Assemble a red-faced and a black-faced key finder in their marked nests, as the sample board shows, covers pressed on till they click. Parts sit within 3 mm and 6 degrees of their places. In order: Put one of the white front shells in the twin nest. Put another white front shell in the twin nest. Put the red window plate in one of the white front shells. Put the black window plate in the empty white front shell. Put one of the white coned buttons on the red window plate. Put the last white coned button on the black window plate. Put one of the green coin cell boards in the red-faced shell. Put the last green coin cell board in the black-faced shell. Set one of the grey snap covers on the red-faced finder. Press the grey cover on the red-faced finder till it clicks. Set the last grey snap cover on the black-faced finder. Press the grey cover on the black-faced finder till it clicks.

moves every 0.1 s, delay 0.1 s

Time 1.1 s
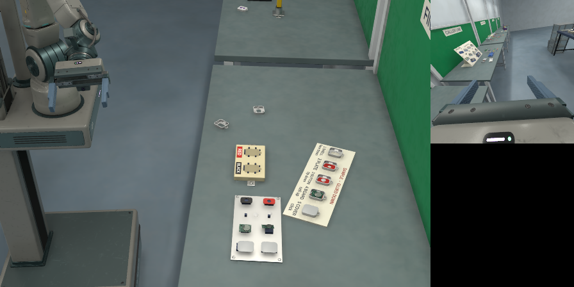C537 R423679523509529405400506493110e372613636

hold
R505502501
R512505502500499500500
R523510503501498501500
R534515505501497501500
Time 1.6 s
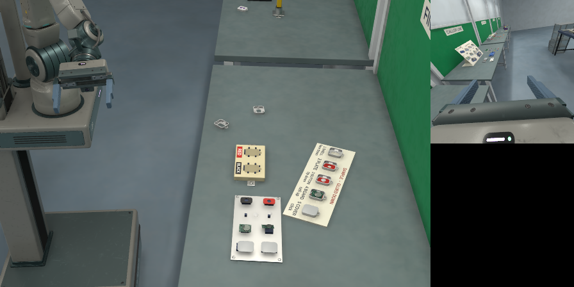C537 R426681523510529405401506492110e373613635

R544519509502495501500
R547521513502495501500
R547521517502494502500
R546522521503493502460
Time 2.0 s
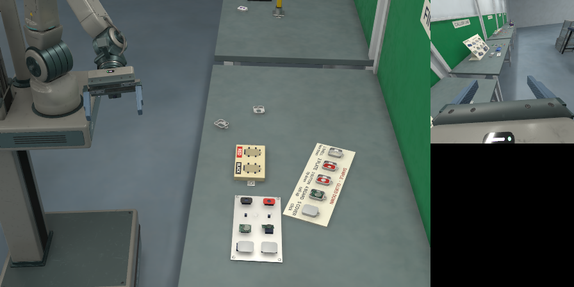C537 R445689528515532406401505485110e383614628

R545521523503493502460
R544521525503492502460
R543522528503492502468
R540522532503492502500
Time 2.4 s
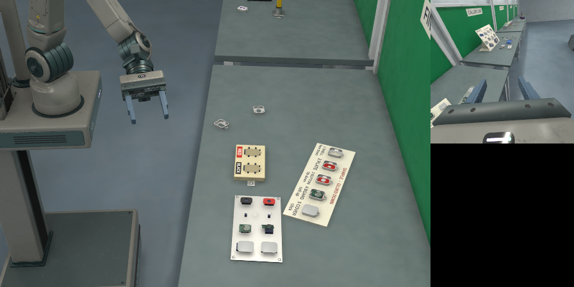C537 R464698538524536410403502475070e394616623

R538522535503491502500
R536521535504491502500
R535521536504491503500
R534521538504490503500
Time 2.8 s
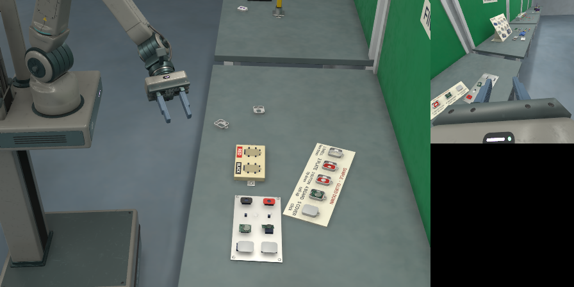C537 R481708553534542416407501463046e403618622

R531522541504490502500
R527522543503491502500
R524521544503491502500
R523521546504491503500
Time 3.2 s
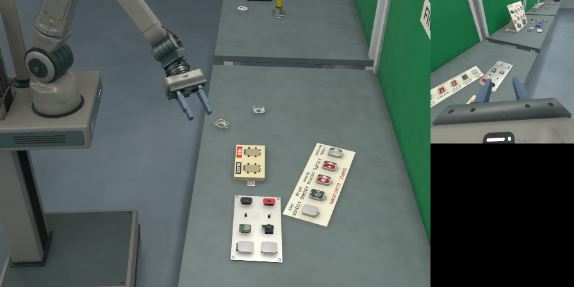C537 R494717571543547423413499451046e411621622

R521521546504492503500e518508502
R521521547503492502500
R517522547503492502500
R513521550503492502500
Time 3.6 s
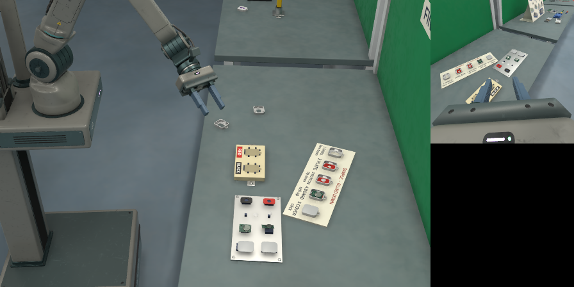C537 R503727591550553432420499440046e419625624

R508520551503492502500
R504520550503493502500
R501521550503494502500
R500520550502494501500
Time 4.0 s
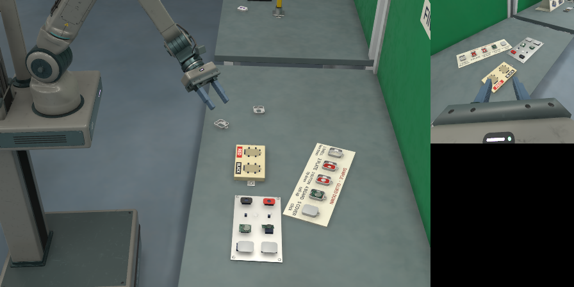C537 R506736613556557440427499432046e427628629

R500521550502495501500
R500522549501497501500e522517515
R500527542501498501500
R500534532
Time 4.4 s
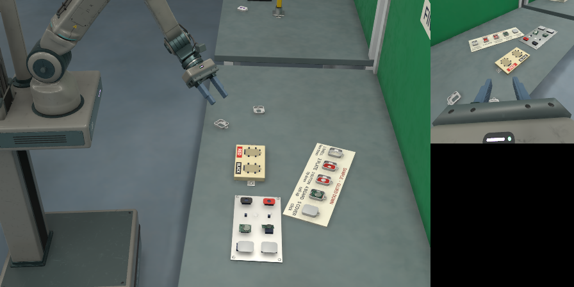C537 R506745634558559444431500428046e435634636

R500532519
R500525507
R500515501
hold
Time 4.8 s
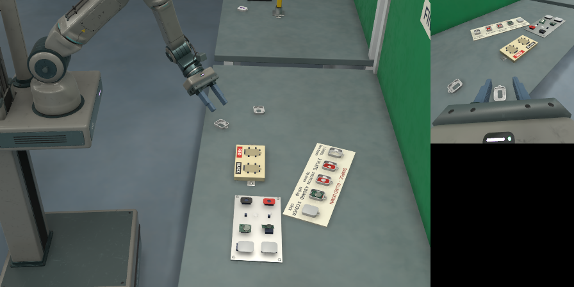C537 R506758641558559445431500427046e446645641

R500501500
hold
hold
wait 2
R503502502
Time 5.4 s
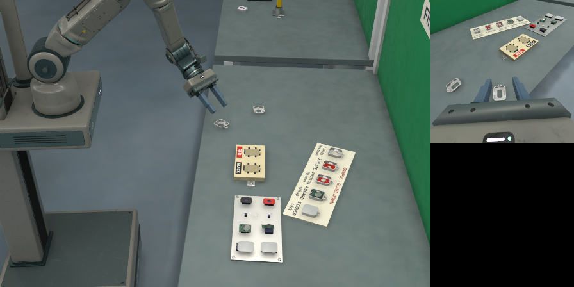C537 R506758641558560445431500427046e446645641

R506506504
R507513504
R505520503500501500500
R502523501
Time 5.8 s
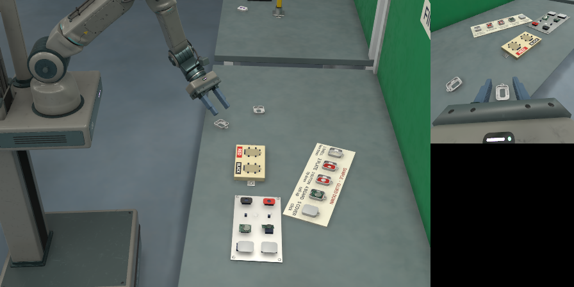C537 R508762642558560445431500427046e448648642

R501523500
R500521500
R500517500
R500512500
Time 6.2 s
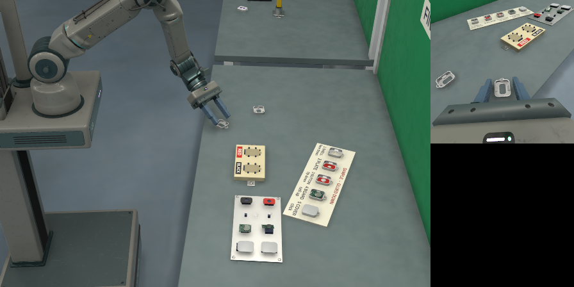C537 R509772642558560444431500428046e454656644

R500507500
R500503500
hold
R499501500500500500496
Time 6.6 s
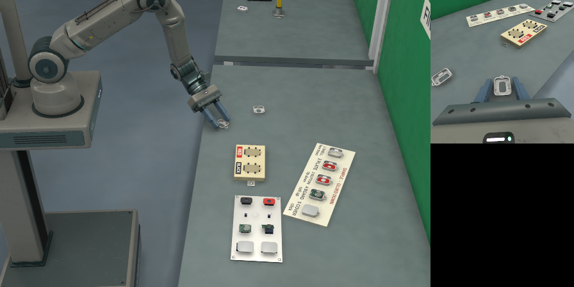C537 R509774643558559444431500428046e456659645

hold
R500500500500500500496
hold
R500500500501500500496
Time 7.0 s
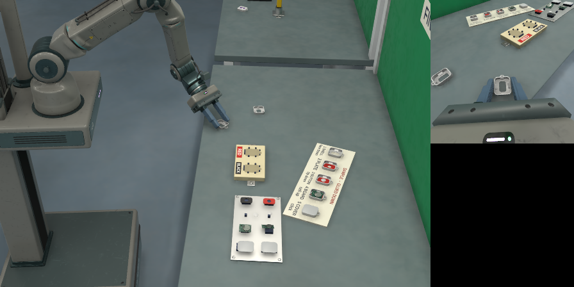C537 R509774643558559444431500428038e456659645

R500500500
R500500500500500500496
hold
hold
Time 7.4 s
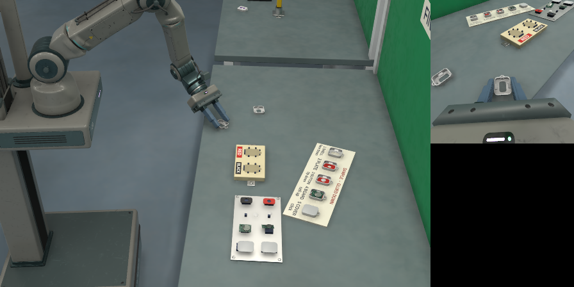C537 R509774643558560444431500428036e456659645

R500494500e498496496
R500486499e494489494
R503474494500497500500e487478490
R507468489500493500500e481471485
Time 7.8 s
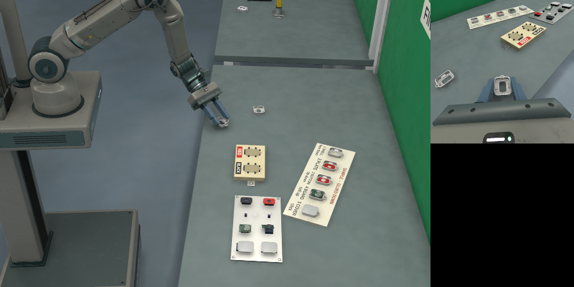C537 R509770642558560445431500427036e455657644

R513474477500488500500
R519485468500485500500
R522494464500483500500
R521499466500482500500
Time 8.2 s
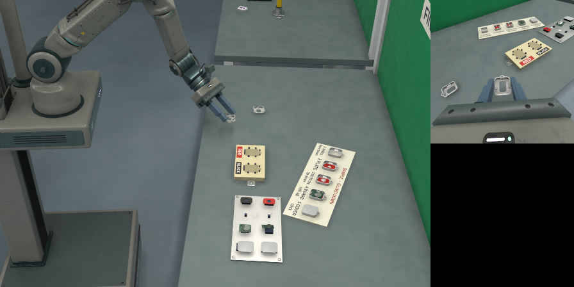C537 R515761632567560456446500416036e448647635

R520501467501482500500
R519500469501483499500
R515500474500486499500
R512500480500489500500
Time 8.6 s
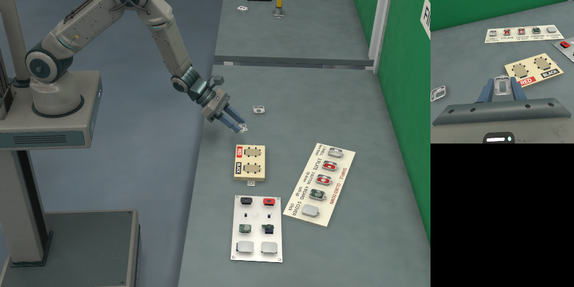C537 R524761617576559475468500405036e445646619

R511501483500491500500e495505471
R511501483500491500500e491513449
R512503480500491500500e484526424
R515502475501491499500e477537416
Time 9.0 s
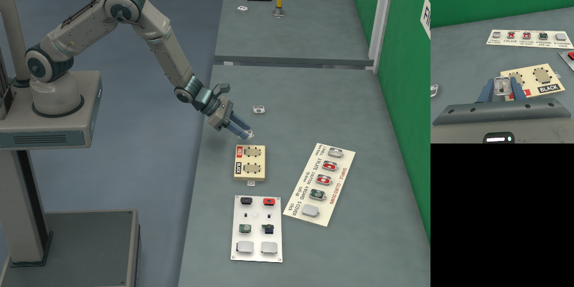C537 R528762610579560485482499402036e443649604

R514503476501492499500e477539429
R510506485500494499500e486532455
R505508494e494522476
R502506498
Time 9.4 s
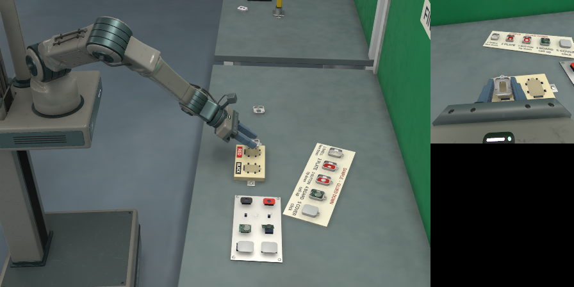C537 R533764601580560493492500400036e435663576

hold
hold
hold
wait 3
R499502500
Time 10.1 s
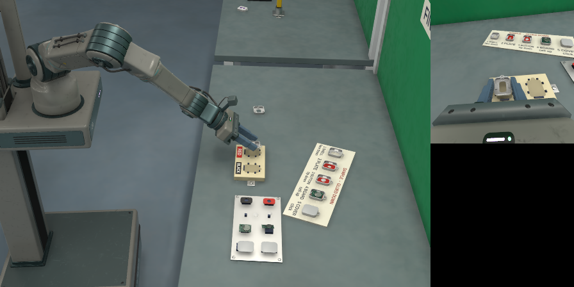C537 R533765601580560493492500400036e435666574

R499504499e499507494
R499507499e499512491
R500509499e500515491
R500509500e500513492
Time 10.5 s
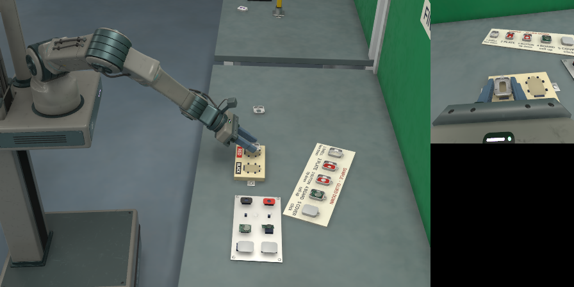C537 R533768601580560493492500400036e434669572

R500507500e500511494
R500505500
hold
R500501500e498505496
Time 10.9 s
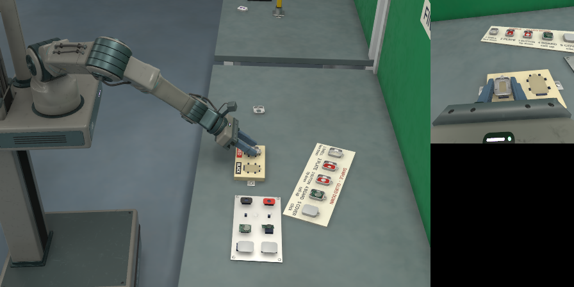C537 R533771601580560493492500400036e434673569

R500500500500500500510e497507494
R500500500500500500507e498504496
Re500501499
hold
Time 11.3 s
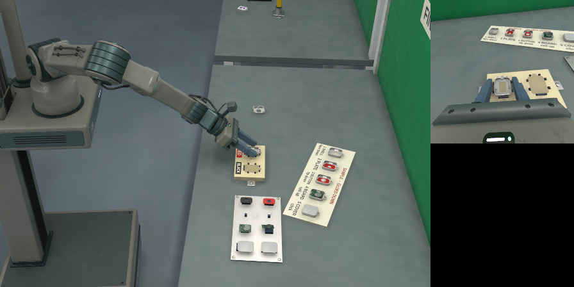C537 R533771601580560493492500400043e434675567

hold
hold
R500493500
R500485503
R502478515
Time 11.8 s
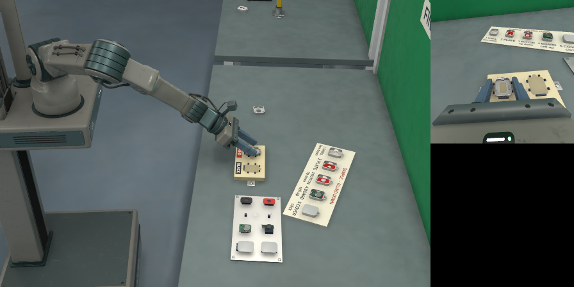C537 R533769601580560493492500400043e433674568

R504477530500499499508
R506485544500498499500
R506495551500497499500
R507500555500496499500
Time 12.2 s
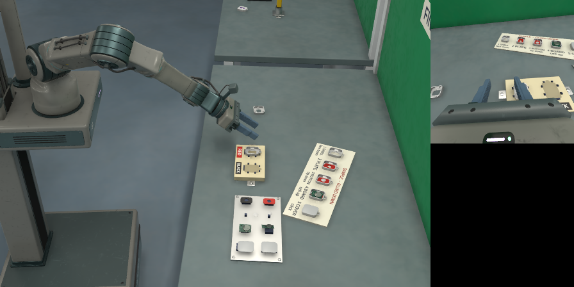C537 R535761615581559495494500400051e437667575

R507501555500496499500e524507525
R508500555500497499500e524508526
R507501554500497499500e524508529
R507501555500497499500e523508531
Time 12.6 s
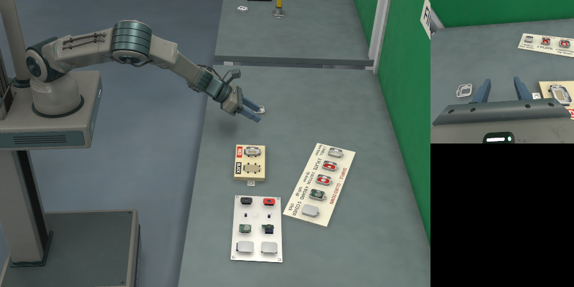C537 R538761639582558499499500400051e447669586

R507502554500497499500e521510531
R506508549500497499500e520514530
R505514542e519518526
R503516525
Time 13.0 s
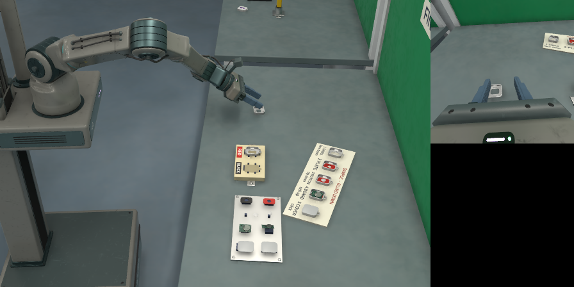C537 R541764661582556503503500400051e457674599

R501516509501499500500
R500510500
hold
R500501500
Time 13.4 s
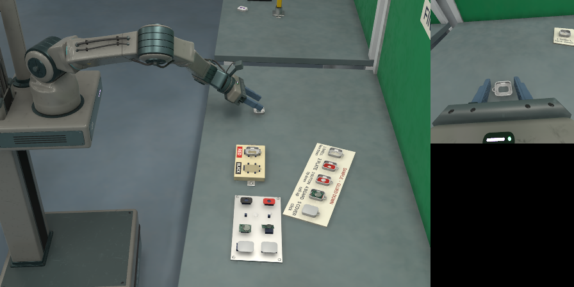C537 R542769665583556504504500400051e461680603

hold
hold
hold
hold
R500502500
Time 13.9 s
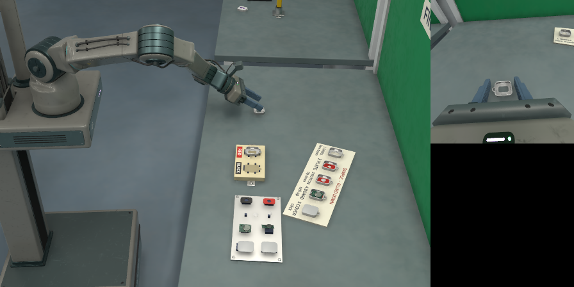C537 R542770665582556504504500400051e461680603

R501506500
R501509500
R501509499
R500507500
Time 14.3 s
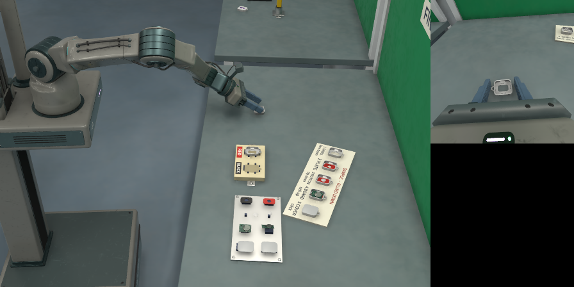C537 R542772665582557504504500400051e461682604

R500505500
hold
hold
R500499500500500500496
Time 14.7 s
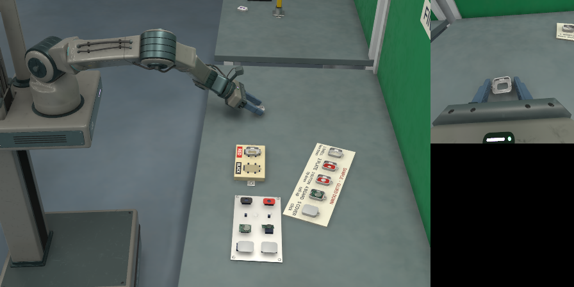C537 R542774665582556504504500400051e462684604

hold
R500500500500500500496
hold
R500500500500501500496
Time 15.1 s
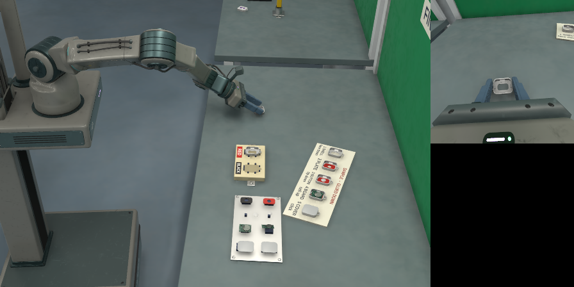C537 R542774665582556504504500400043e462684604

hold
R500500500500500500496
hold
hold
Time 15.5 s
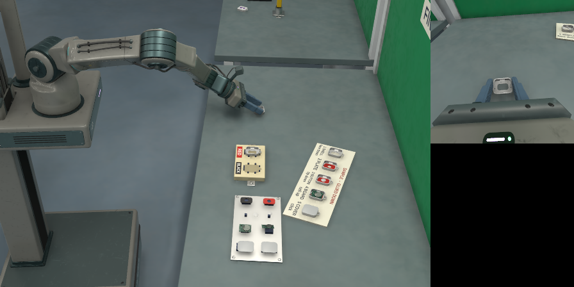C537 R542774665582556503504500400041e462684604

hold
R500493500
R500485499
R498475492499505500500e493481498
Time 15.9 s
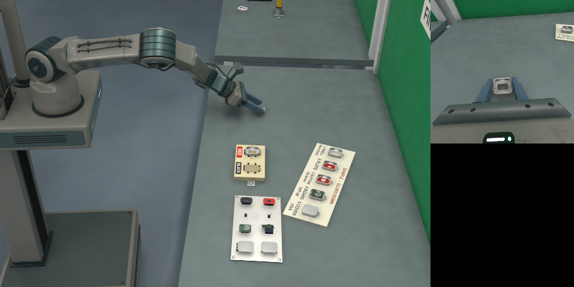C537 R542772665583556503504500400041e462683604

R497469483499510500500
R496476473500514500500
R496487465500516500500
R496497464500518500500e497496496
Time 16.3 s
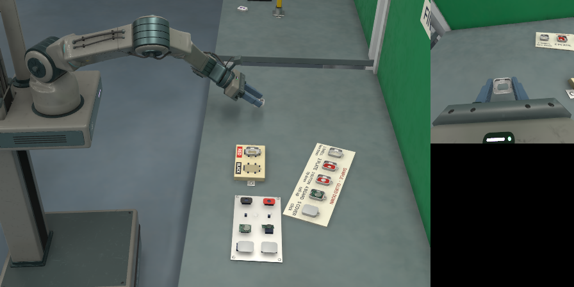C537 R541762656582556490488500401041e458674603

R496499466500518500500e499500497
R496500468500518500500e500501499
R496499469499518500500e501501501
R496500471500518500500e502503502
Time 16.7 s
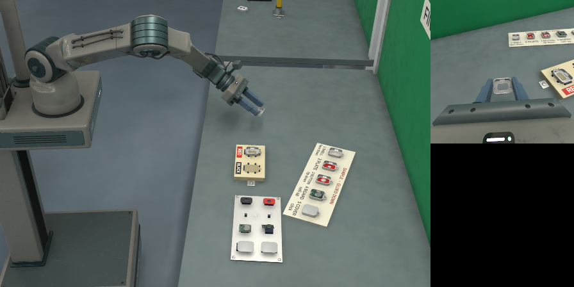C537 R539761642577556469462500407041e457673602

R496500472500518500500e502504502
R496500472500518500500e502504502
R496500473500518500500e503505502
R497500474500518500500e503505502
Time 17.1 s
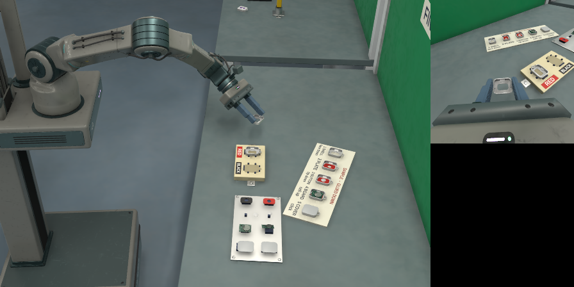C537 R537761629566556450439500421041e458674602

R496500474500518500500e503506502
R496500473499518500500e503507501
R496500473499518500500e503507500
R496500473500518500500e503508500
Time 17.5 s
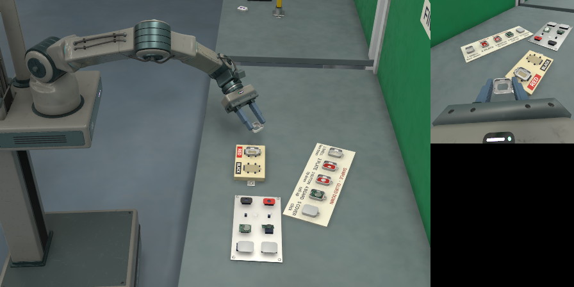C537 R535761618550556434420500440041e459677602

R496500473500518500500e502508499
R496500472500518500500e502509498
R496499471500518500500e502508498
R495500470500518501500e502509497
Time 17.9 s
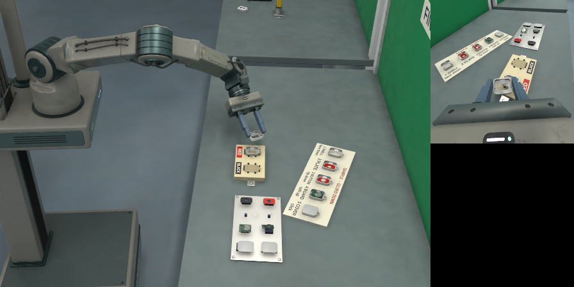C537 R534761606531556423407500463041e460680602

R495500469500517500500e502510496
R495500467500517500500e501510495
R495500465500518500500e500511494
R495501463500517500500e500512493
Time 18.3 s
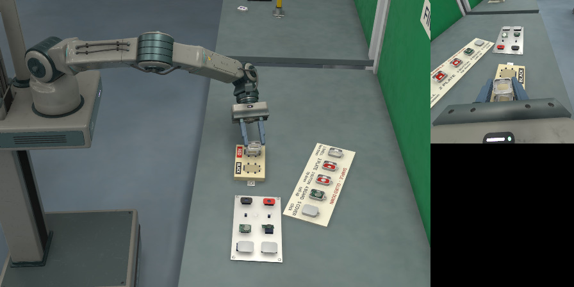C537 R531761592509557418401500489041e461684600

R495504464500514500500e500512492
R496509475499510500500
R498510487499505500500
R499508497
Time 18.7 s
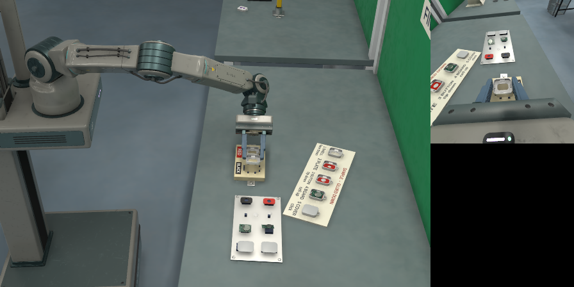C537 R529764580494556417400500508041e461689598

R500502499
hold
hold
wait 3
R499503501
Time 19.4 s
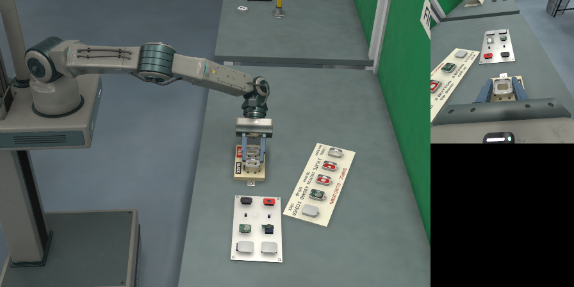C537 R529765579493556417400500508041e461691598

R498506501
R498509501
R499510500501499500500
R500508500
